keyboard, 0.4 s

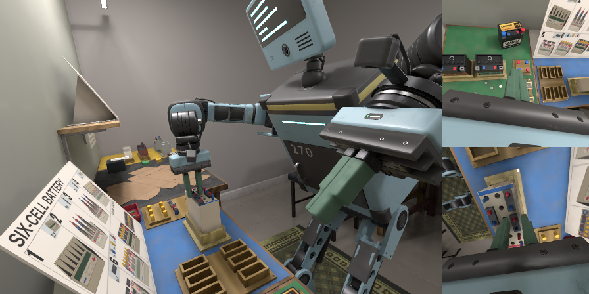R -106 263 596, 0 100 0, -89 0 -45, 22. L 97 124 207, -70 70 -15, -21 0 98, 0. Base. Camera 408, -2 22 98, 100 10 0

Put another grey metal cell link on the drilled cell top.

R> a29 r19 w44
